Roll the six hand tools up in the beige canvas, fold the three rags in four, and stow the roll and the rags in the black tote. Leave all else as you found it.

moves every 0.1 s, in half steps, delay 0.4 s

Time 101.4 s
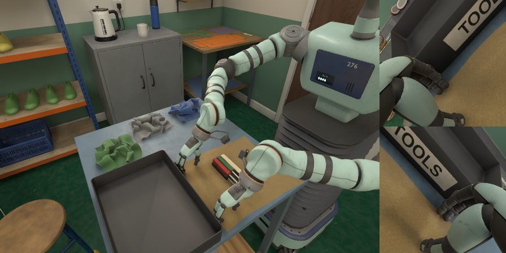C537 R495639377500600500415500447040t513513605i518565605m503566605e533585461 L523639332501600500585499553040t512487604i517434606m503434606e617595333

Rt500499500
Lm500501499
Rt500504500i500498500m500497500 Lt500497500i500504500m500503500
R505502503499500502500t500505500i500495500m500495500 L503500502497500505500t500494500i500506500m500505500
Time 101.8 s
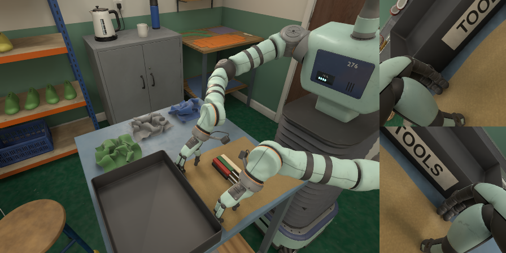C537 R495639377500600500415500447040t513514605i518565605m504566605e533586461 L523639332501600500585500553040t512487604i517434606m504434606e617595333

R507502504498500503500 L507500504495500508500t500495500
R507502504t500505500i500496500m500495500 L508500505t500495500i500506500m500505500
R505504503t500505500i500496500m500495500 L506500501t500496500i500506500m500505500
R505504503i500496500m500495500 L506500501t500496500i500506500m500505500
R506504506t501505500i500496500m500495500 L505500503t500496500i500506500m500505500
R506504506i500496500m500495500 L505500503t500496500i500506500m500505500
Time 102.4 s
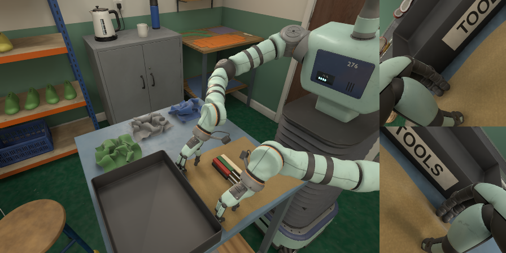C537 R496639377499600499415498447032t512517605i518561605m504561605e533586462 L523639333497600497585504553031t512482604i517440606m504439605e619597333

R504504505t501504500i500496500m500495500 L506500501t500496500i500506500m500505500
R504504505t501504500i500496500m500495500 L506500501t501496500i500507500m500505500
R505504503t500504500i500496500m500495500 L505500503t500496500i500507500m500505500
R507504504t500504500i500496500m500495500 L507500504t500496500i500507499m500505500
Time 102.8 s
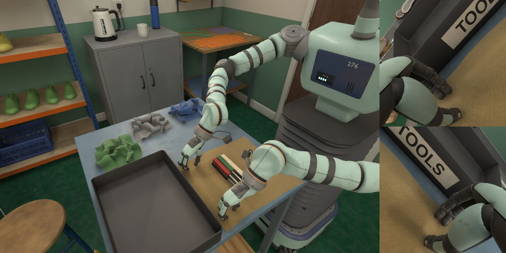C537 R497639377499600499415498447023t512521604i518557605m504556605e533586463 L524639333497600497585504553021t512479604i517446606m504444605e619597332

R507504504t500504500i500496500m500495500 L507500504t500496500i500508498m500505500
R504502505t500504500i500496500m500495500 L505500503t500496500m500505500
R504502505t500504500i500495500m500495500 L506500501t500496500m500506500
R507502504t500504500i500495500m500495500 L508500503t500496500m500506499
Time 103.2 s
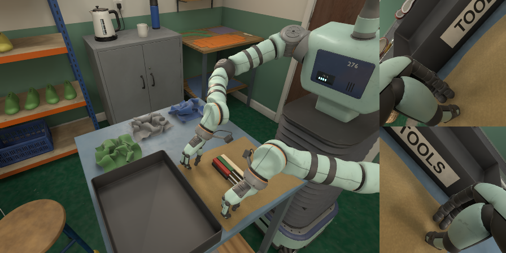C537 R498639378499600499415498447012t512526604i518551605m504549605e533586464 L525639334497600497585504553008t512474604i517455606m504451605e620598332

R507502504t500504500i500495500m500495500 Lt500495500m500506499
Rt500504500i500495499m500496500 L503500502
Rt500504500i500495499 L503500502t500495500m500502500
Rt500505500i500495499 Lt500494500
